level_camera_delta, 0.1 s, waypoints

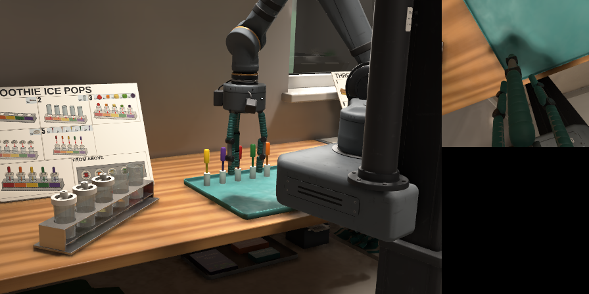R 58 341 1263, 0 100 -1, 65 1 76, 67. Base. Camera 445, 0 23 97, 100 -2 0

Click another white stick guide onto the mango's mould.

R608519541500491500499 B500500500
